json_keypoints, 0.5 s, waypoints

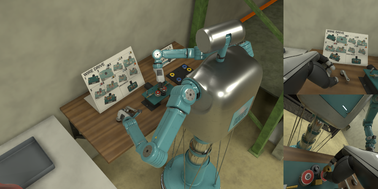R 392 6 139, -1 0 -100, -80 60 0, 11, tips 15 27 124, 15 62 126, 6 45 62. L 350 315 157, 26 -70 -67, -94 -35 0, 22, tips 15 -29 125, 24 -66 126, 6 -65 126. Base. Camera -483 970 1461, 50 -46 -73, -67 -74 0
{"right": {"points": [392.7, 6.2, 258.9, 403.8, -3.5, 138.9, 379.4, 14.9, 139.0], "thumb": [15.3, 27.5, 124.4], "index": [15.3, 61.6, 125.8], "middle": [6.5, 44.6, 62.4]}, "left": {"points": [319.2, 399.1, 237.3, 330.3, 308.2, 157.1, 369.6, 322.6, 157.0], "thumb": [14.8, -28.6, 124.5], "index": [24.2, -65.7, 125.8], "middle": [6.1, -65.1, 125.5]}, "base": [0.0, 0.0, 0.000]}

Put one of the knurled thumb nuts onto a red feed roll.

{"right": {"points": [397.4, 19.3, 250.9, 406.2, 12.9, 131.0, 389.9, 24.6, 130.9], "thumb": [16.0, 38.4, 121.8], "index": [17.6, 49.9, 121.8], "middle": [6.4, 44.6, 62.3]}, "left": {"points": [319.8, 399.5, 237.5, 330.8, 308.2, 157.5, 370.4, 322.8, 157.4], "thumb": [14.8, -28.7, 124.5], "index": [24.2, -66.2, 125.8], "middle": [6.1, -64.7, 125.6]}, "base": [0.2, 0.4, 0.000]}
